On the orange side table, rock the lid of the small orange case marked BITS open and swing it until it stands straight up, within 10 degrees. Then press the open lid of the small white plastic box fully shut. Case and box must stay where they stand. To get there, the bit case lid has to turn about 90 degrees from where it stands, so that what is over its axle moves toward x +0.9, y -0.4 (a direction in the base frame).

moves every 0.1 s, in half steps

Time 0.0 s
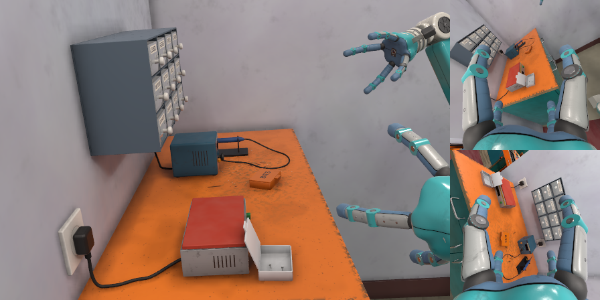C519 R581544498415529455448469580126t500427623i572500623m500572623r428500623e655591499 L549558355486521597598488517126t500573623i573500623m500427623r427500623e600587263

R500498500t500501500i501500499m500499500r501500500 L500498500
Rt500501499i510500495m500499499r504500500
Rt500501499r517500505
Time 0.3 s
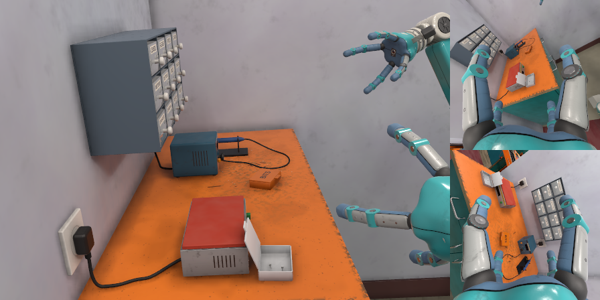C519 R581544498415529455448469580126t500428623i574500622m500571623r429500623e655591499 L549558355486521597598488517126t500573623i573500623m500427623r427500623e600587263

Rt500503499i508500496m500497499r517500504
Rt500504500m500495500r517500503
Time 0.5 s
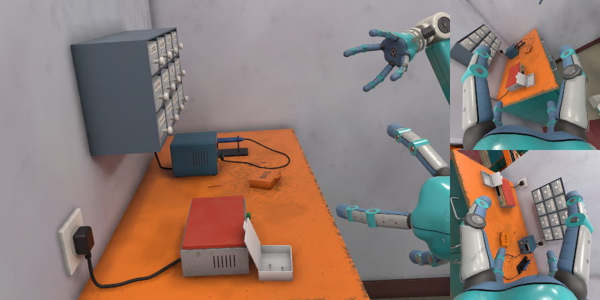C519 R581544498415529455448469580126t500429622i580500620m500571623r436500626e655591499 L549558355486521597598488517126t500573623i573500623m500427623r427500623e600587263

Rt500506501m500494501r518500502
Rt500507501m500493501r517500501
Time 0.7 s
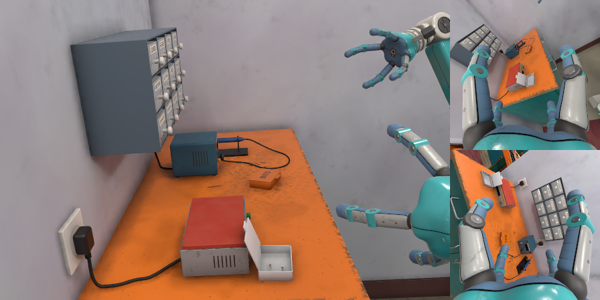C519 R581544498415529455448469580121t500432623i582500618m500567623r449500628e655591499 L549558355486521597598488517126t500573623i573500623m500427623r427500623e600587263

Rt500506501m500493501r515500500
Rt500506500m500494500r510500499
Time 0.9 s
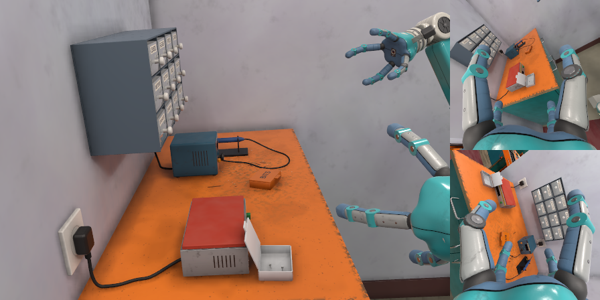C519 R581544498415529455448469580114t500436623i582500618m500564623r456500628e655591499 L549558355486521597598488517126t500573623i573500623m500427623r427500623e600587263

Rt500506500m500495500r507500498
Rt500504500r505500498
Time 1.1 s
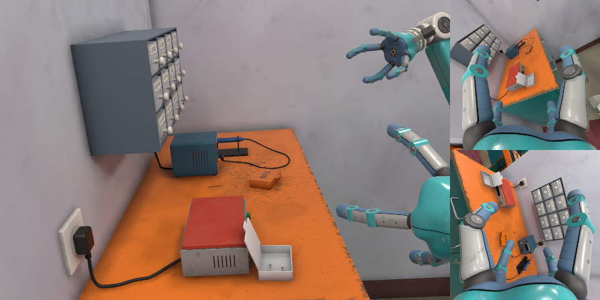C519 R581544498415529455448469580105t500441623i582500618m500559624r463500627e655591499 L549558355486521597598488517126t500573623i573500623m500427623r427500623e600587263

Rr505500498
Rr505500498
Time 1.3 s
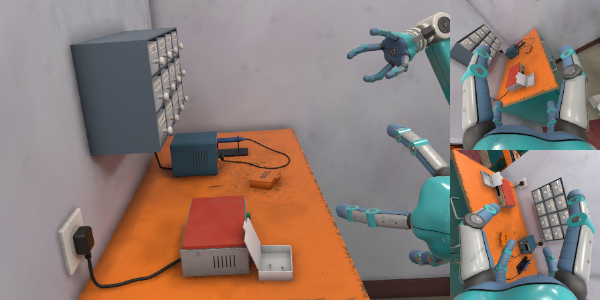C519 R581544498415529455448469580103t500442623i582500618m500558623r466500626e655591499 L549558355486521597598488517126t500573623i573500623m500427623r427500623e600587263

Rr505500497
hold
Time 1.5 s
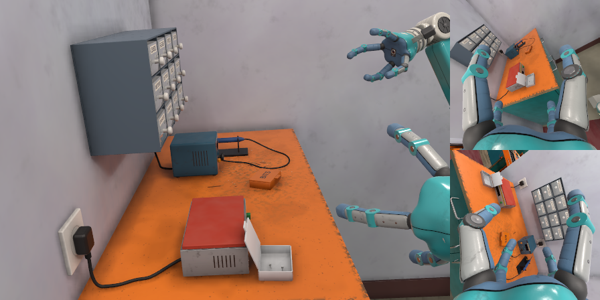C519 R581544498415529455448469580102t500443624i582500618m500558624r470500625e655591499 L549558355486521597598488517126t500573623i573500623m500427623r427500623e600587263

hold
R503496499
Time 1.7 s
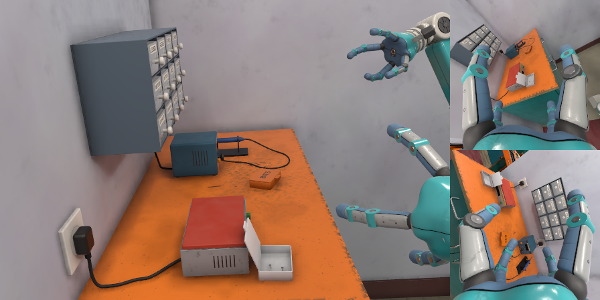C519 R581544498415529455448469580102t500443624i582500618m500558624r472500623e655591499 L549558355486521597598488517126t500573623i573500623m500427623r427500623e600587263

hold
hold
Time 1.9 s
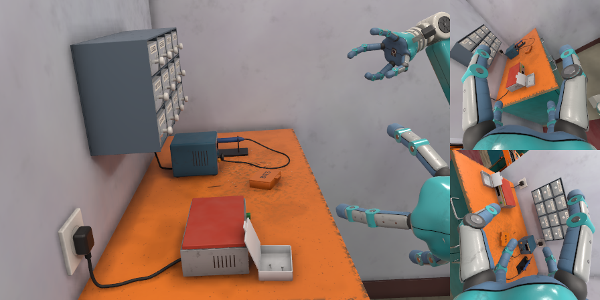C519 R581544498415529455448469580102t500443624i582500618m500558624r472500623e655591499 L549558355486521597598488517126t500573623i573500623m500427623r427500623e600587263

R500498500
R489508502499506494500
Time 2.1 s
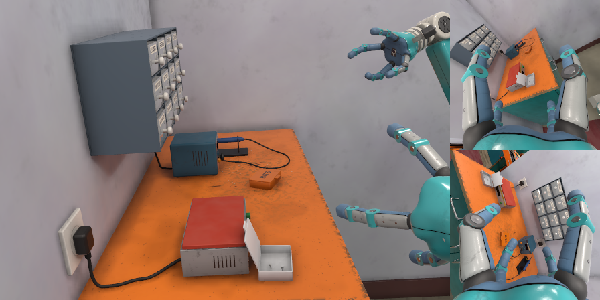C519 R581544498415529455448469580102t500443624i582500618m500558624r472500623e655591499 L549558355486521597598488517126t500573623i573500623m500427623r427500623e600587263

R476520503496514488500
R465532505495520482500
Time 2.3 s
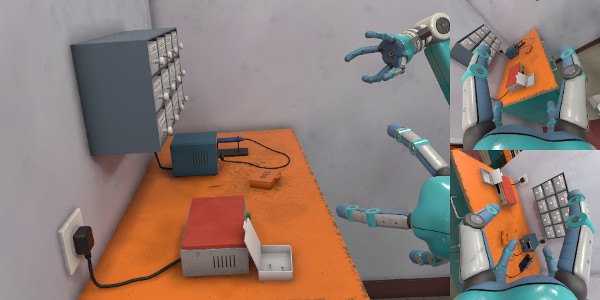C519 R578546498415532459450472582102t500443624i582500618m500558624r472500623e655591499 L549558355486521597598488517126t500573623i573500623m500427623r427500623e600587263

R457540507494524477500
R454542507495526475500
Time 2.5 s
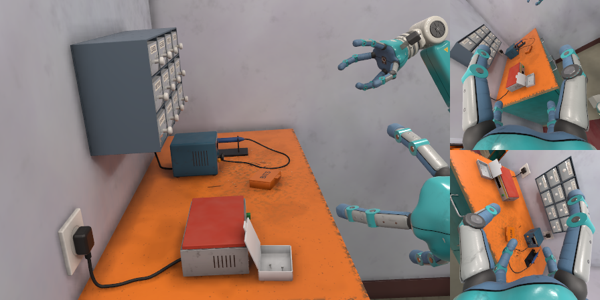C519 R574551499414538466455478587102t500443624i582500618m500558624r472500623e655590500 L549558355486521597598488517126t500573623i573500623m500427623r427500623e600587263

R454542507495528475500
R454542507494528477500
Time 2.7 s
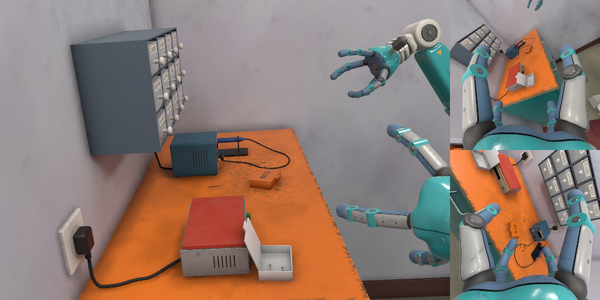C519 R569556500415546474463484591102t500443624i582500618m500558624r472500623e654589501 L549558355486521597598488517126t500573623i573500623m500427623r427500623e600587263

R452542506492528476500
R452544506492526476500
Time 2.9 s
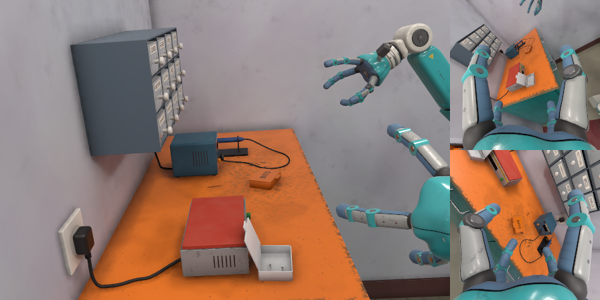C519 R563561501417553481471489595102t500443624i582500618m500558624r472500623e652588502 L549558355486521597598488517126t500573623i573500623m500427623r427500623e600587263

R452544506495526475500e464492514
R454542507495526475500e458492512
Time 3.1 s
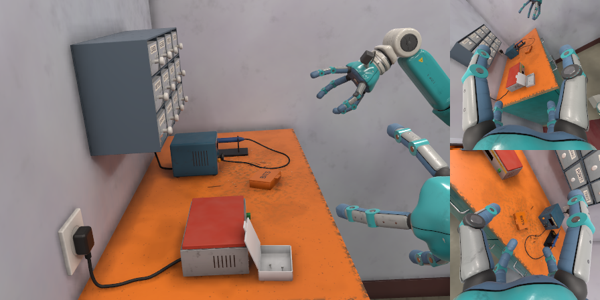C519 R559565502420559486478493597102t500443624i582500618m500558624r472500623e649587504 L549558355486521597598488517126t500573623i573500623m500427623r427500623e600587263

R454542507494526477500
R454544507494528477500
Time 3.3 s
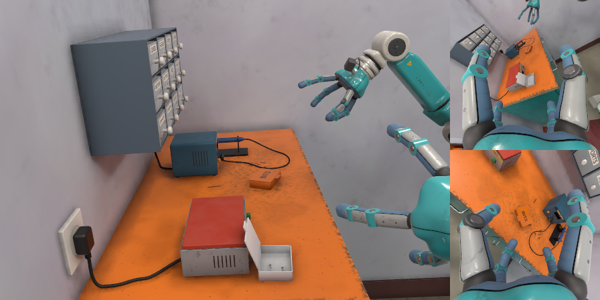C519 R553571503426567494489497599102t500443624i582500618m500558624r472500623e644586505 L549558355486521597598488517126t500573623i573500623m500427623r427500623e600586263

R455544506494528474500
R455544506494526474500
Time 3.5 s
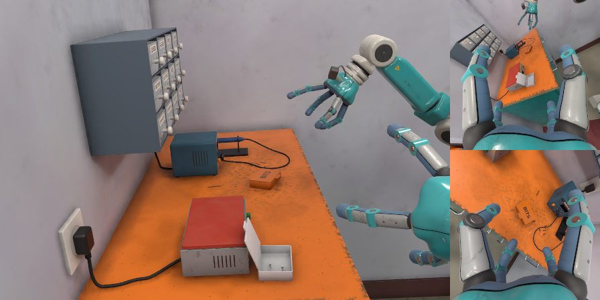C519 R548577504433574500499500600102t500443624i582500618m500558624r472500623e638585507 L549558355486521597598488517126t500573623i573500623m500427623r427500623e600586263

R454546507494526477500
R456546508494526477500e440496496
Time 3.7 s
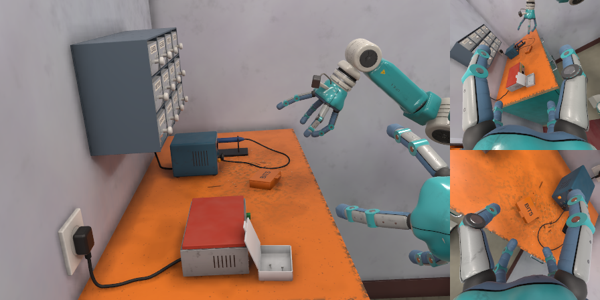C519 R543582505440580505509501600102t500443624i582500618m500558624r472500623e632583507 L549558355486521597598488517126t500573623i573500623m500427623r427500623e600586263

R455546506494526477500e446486502
R456548504494526477500e448474508
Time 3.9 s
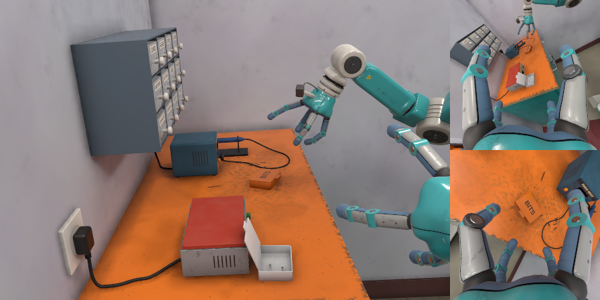C519 R539588505448585508519502598102t500443624i582500618m500558624r472500623e626582507 L549558355486521597598488517126t500573623i573500623m500427623r427500623e600587263

R459548506495526475500e448468508
R462550506492526476500e447472503
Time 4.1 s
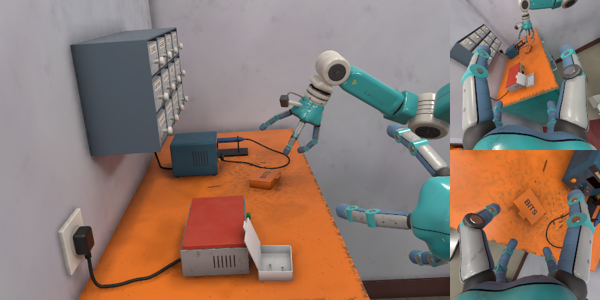C519 R534593506458590512529501596102t500443624i582500618m500558624r472500623e620579508 L549558355486521597598488517126t500573623i573500623m500427623r427500623e600587263

R465548505493524478500e450474500
R471544504496516485500e464480500 L503498499
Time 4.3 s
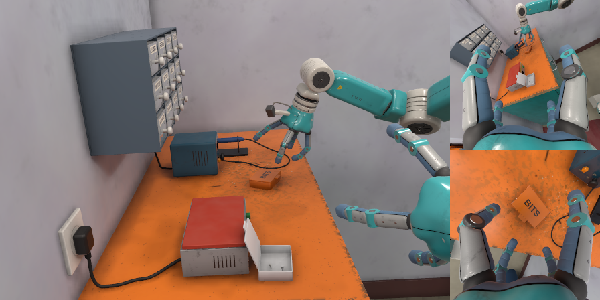C519 R530599507467593513538501592102t500443624i582500618m500558624r472500623e615576508 L549558355486521597598488517126t500573623i573500623m500427623r427500623e600587263

R479534505498508492500e479490498
R491518503
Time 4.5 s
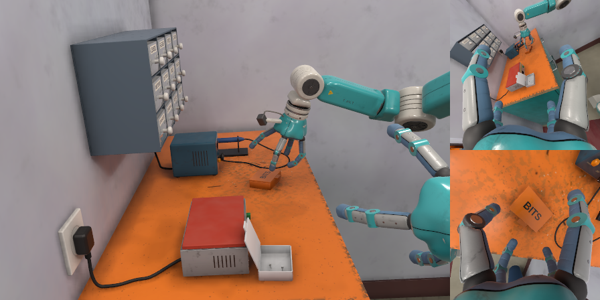C519 R528603507471595513541500591102t500443624i582500618m500558624r472500623e612574508 L549558355486521597598488517126t500573623i573500623m500427623r427500623e601587263

hold
hold
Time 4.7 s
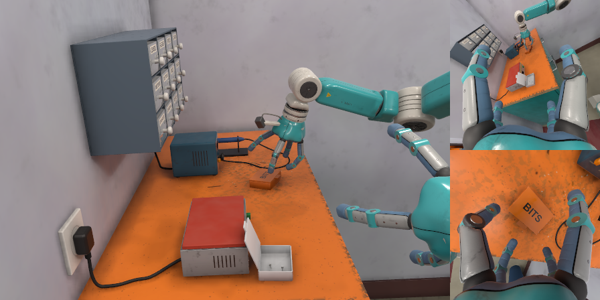C519 R528604507471595513542500591102t500443624i582500618m500558624r472500623e612574507 L549558355486521597598488517126t500573623i573500623m500427623r427500623e601587263

hold
R493514503501500503500
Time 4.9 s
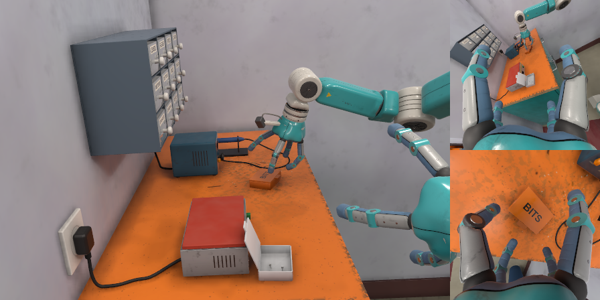C519 R528604507471595513541500591102t500443624i582500618m500558624r472500623e612574507 L549558355486521597598488517126t500573623i573500623m500427623r427500623e601587263

R486532507502500504500
R487542505502500504500
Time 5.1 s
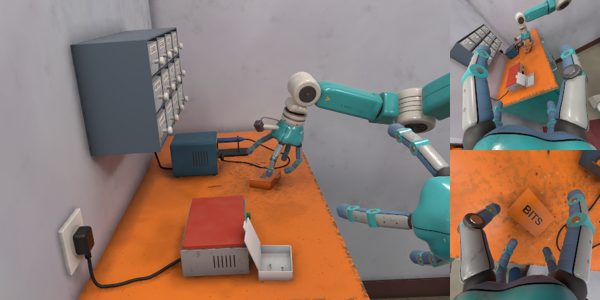C519 R526608508469594514542500591102t500443624i582500618m500558624r472500623e612576507 L549558355486521597598488517126t500573623i573500623m500427623r427500623e601587263

R493542503502500504500
R500532500
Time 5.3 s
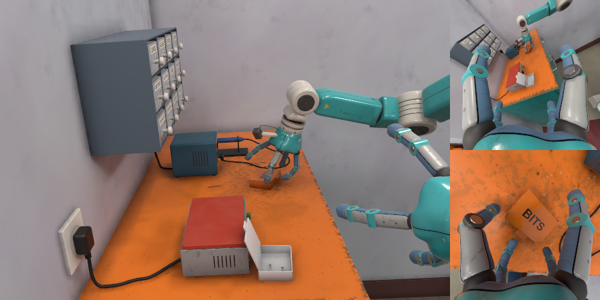C519 R525613508468594515541500591102t500443624i582500618m500558624r472500623e612577506 L549558355486521597598488517126t500573623i573500623m500427623r427500623e601587263

R502518501
hold
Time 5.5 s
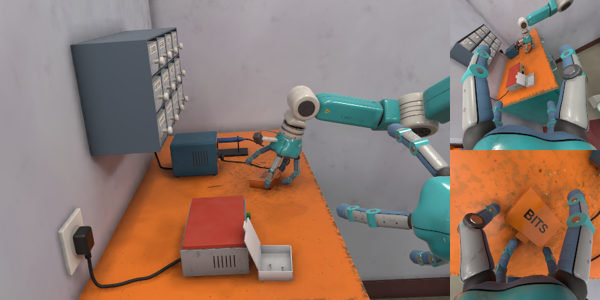C519 R525615508468594515542500591102t500443624i582500618m500558624r472500623e613578505 L549558355486521597598488517126t500573623i573500623m500427623r427500623e601587263

R501500498
hold
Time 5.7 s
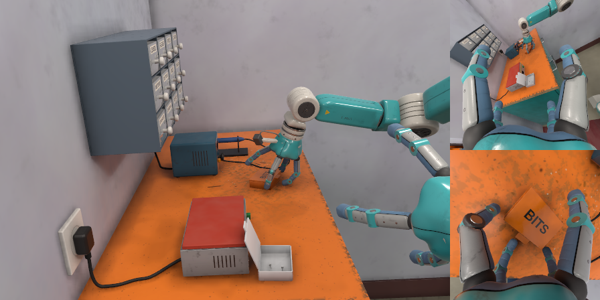C519 R525615508468594515542500591102t500443624i582500618m500558624r472500623e613578505 L549558355486521597598488517126t500573623i573500623m500427623r427500623e601587263

hold
hold
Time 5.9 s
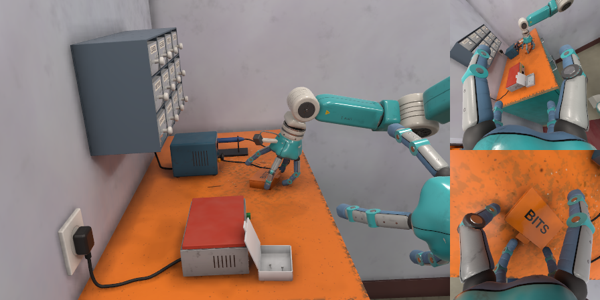C519 R525616508468594515542500591102t500443624i582500618m500558624r472500623e613578505 L549558355486521597598488517126t500573623i573500623m500427623r427500623e601587263

R502500501
R502504501
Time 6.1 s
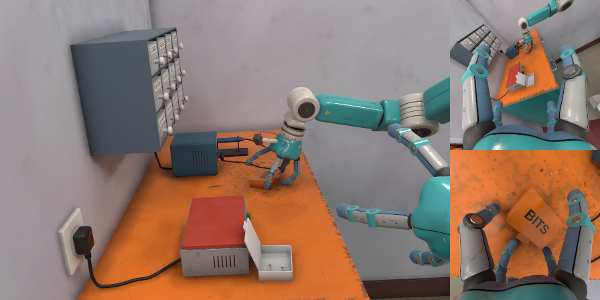C519 R525616508468594515542500591102t500443624i582500618m500558624r472500623e613578505 L549558355486521597598488517126t500573623i573500623m500427623r427500623e601587263

R503506499
R500496500r499500501
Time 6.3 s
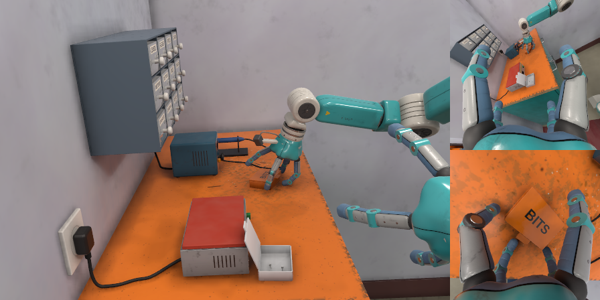C519 R525616508468594515542500591102t500443624i582500618m500558624r473500622e613578505 L549558355486521597598488517126t500573623i573500623m500427623r427500623e601587263

Rr498500502
R500496500r497500502
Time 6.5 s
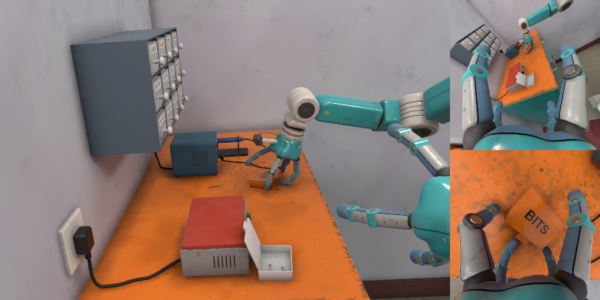C519 R525616508468594515542500591102t500443624i582500618m500558624r472500623e613578505 L549558355486521597598488517126t500573623i573500623m500427623r427500623e601587263

Rr499500501
hold
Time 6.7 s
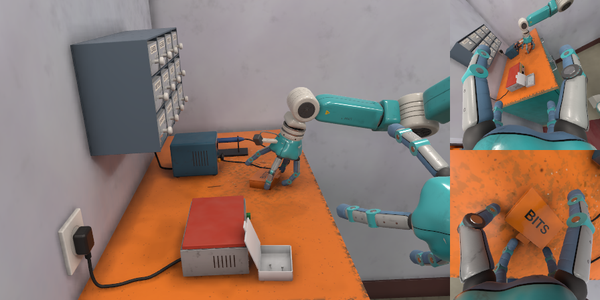C519 R525616508468594515542500591102t500443624i582500618m500558624r472500624e613578505 L549558355486521597598488517126t500573623i573500623m500427623r427500623e601587263

Rr498500500
R499498502t500506500i485500505m500495500r501500500
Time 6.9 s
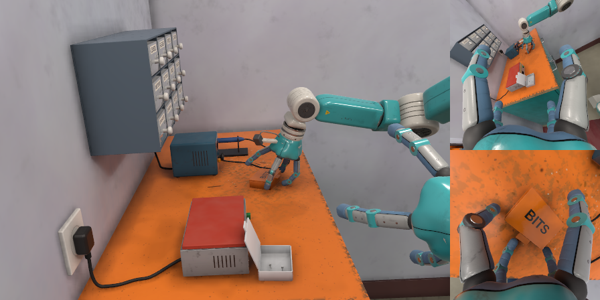C519 R525616508468594515542500591102t500443624i582500618m500558624r472500624e613578505 L549558355486521597598488517126t500573623i573500623m500427623r427500623e601587263

R488498507498502499500t500513500i479500505m500489500
R482496509497502498500i480500504m500489500
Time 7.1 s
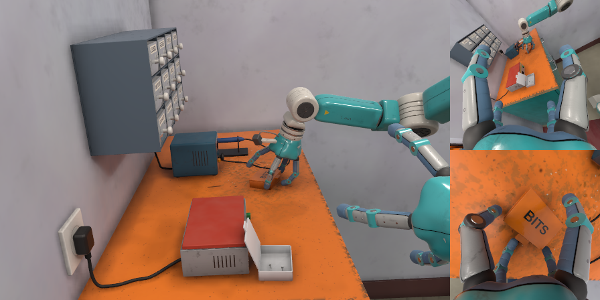C519 R524616509468594515542500591092t500448624i571500622m500554624r473500623e612578505 L549558355486521597598488517126t500573623i573500623m500427623r427500623e601587263

R484496509i486500501m500489500
R491496506499500497500t500501500i488500500
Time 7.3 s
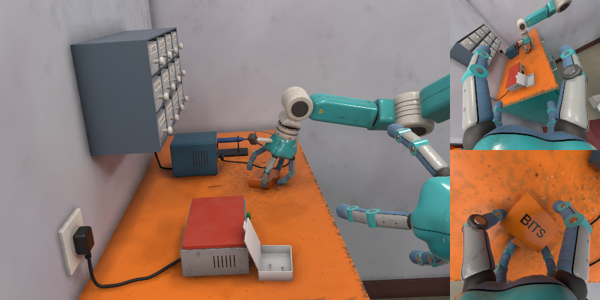C519 R522616510469594514542501591082t500453624i561500623m500549623r473500624e610577505 L549558355486521597598488517126t500573623i573500623m500427623r427500623e601587263

R496496502t500492500i488500500m500501500
Ri488500500
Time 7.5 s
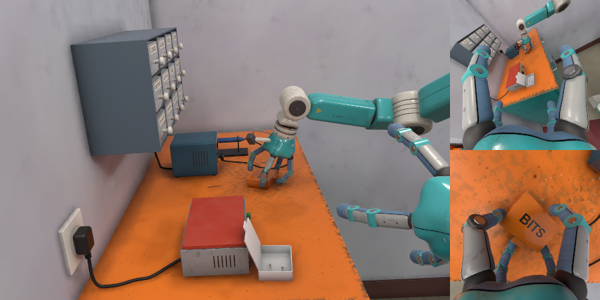C519 R521616510470595514542500591084t500451624i554500623m500548624r473500624e609576504 L549558355486521597598488517126t500573623i573500623m500427623r427500623e601587263

Ri488500500
Ri488500500
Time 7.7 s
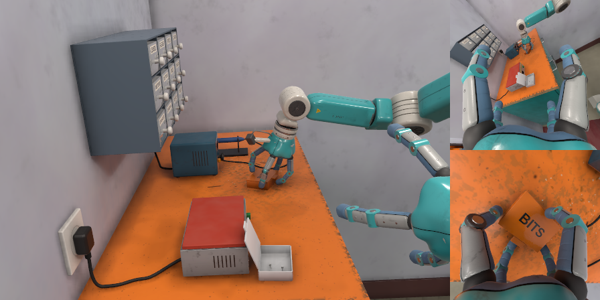C519 R521616510470595514542500591090t500446624i547500623m500549624r473500624e609576504 L549558355486521597598488517126t500573623i573500623m500427623r427500623e601587263

Ri488500500
Ri488500500
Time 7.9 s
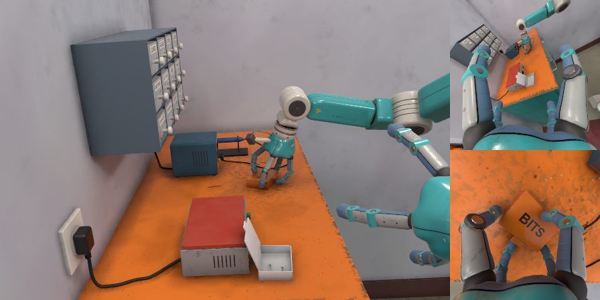C519 R521616510470595514542500591091t500446624i540500623m500550624r473500624e609576504 L549558355486521597598488517126t500573623i573500623m500427623r427500623e601587263

Ri488500500
Rt500511499i490500498m500489499r510500496
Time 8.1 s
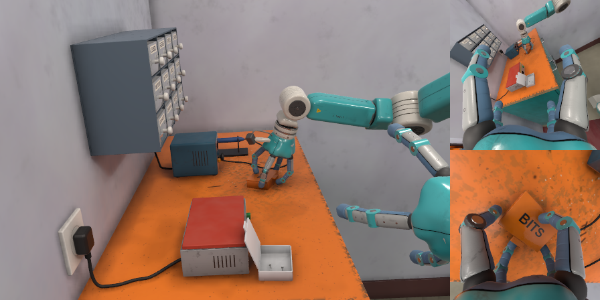C519 R521615510470594514542500591091t500446624i536500623m500550624r473500624e609576504 L549558355486521597598488517126t500573623i573500623m500427623r427500623e601587263

Rt500524497i475500491m500471495r525500488
Rt500535492i464500481m500456485r535500477
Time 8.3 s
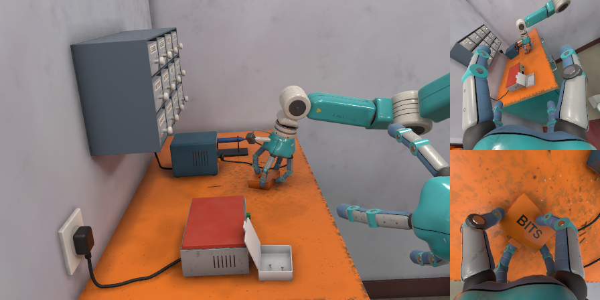C519 R521615510470594514542500591080t500452623i530500622m500545623r478500622e609576504 L549558355486521597598488517126t500573623i573500623m500427623r427500623e601587263

Rt500533491i465500481m500456483r536500476
Ri481500491
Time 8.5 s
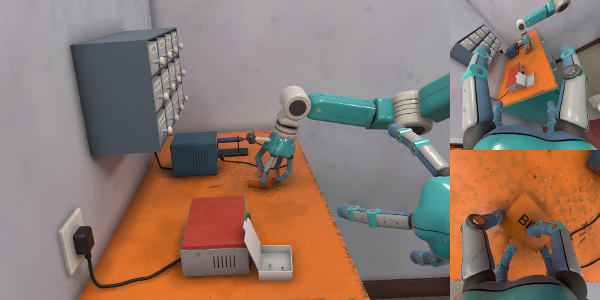C519 R521615510470594514542500591078t500453623i507500611m500545623r481500621e609576504 L549558355486521597598488517126t500573623i573500623m500427623r427500623e601587263

Rt500531492i496500500r532500478
Ri504500506
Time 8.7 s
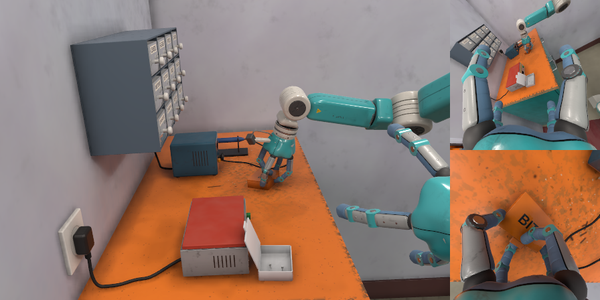C519 R521616510470594514542500591078t500453623i501500608m500545623r481500621e609576504 L549558355486521597598488517126t500573623i573500623m500427623r427500623e601587263

Ri503500504
Ri501500501
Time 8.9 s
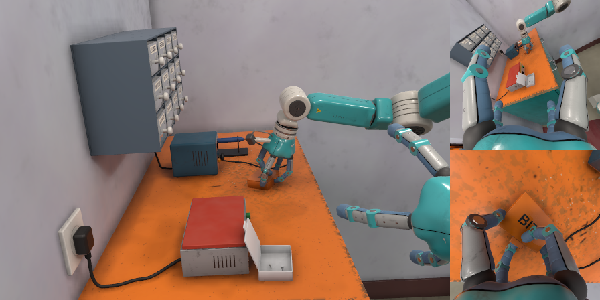C519 R521616510470594514542500591078t500453623i502500610m500545623r481500621e609576504 L549558355486521597598488517126t500573623i573500623m500427623r427500623e601587263

Ri492500497r510500495
Ri490500491r496500500
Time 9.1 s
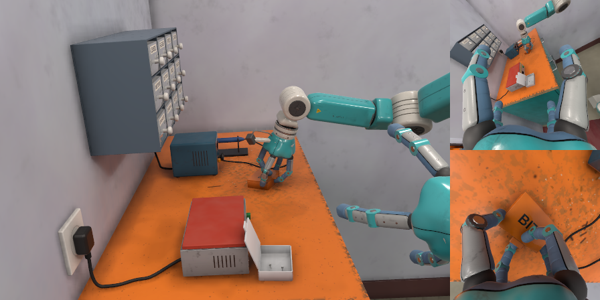C519 R521616510470594514542500591078t500453623i501500610m500545623r481500621e609576504 L549558355486521597598488517126t500573623i573500623m500427623r427500623e601587263

Rr495500500
Rr496500499
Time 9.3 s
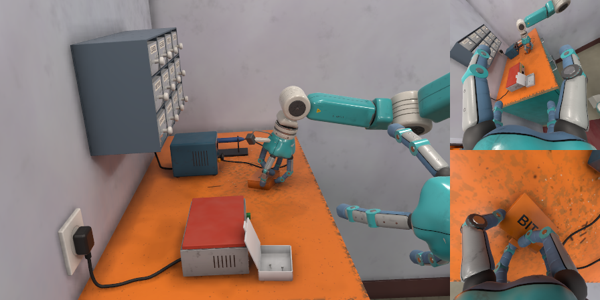C519 R521615510470594514542500591078t500453623i494500604m500545623r478500621e609576504 L549558355486521597598488517126t500573623i573500623m500427623r427500623e601587263

Rr499500499
Ri499500499r502500500
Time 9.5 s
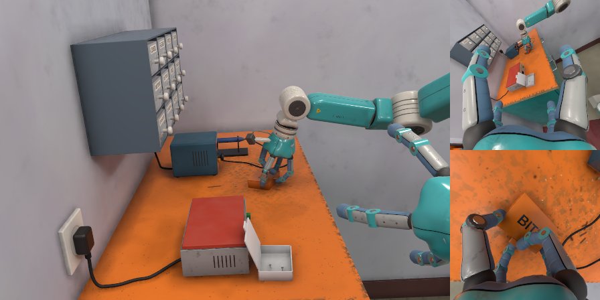C519 R521615510470594514542500591078t500453623i492500601m500545623r476500621e609576504 L549558355486521597598488517126t500573623i573500623m500427623r427500623e601587263

hold
hold
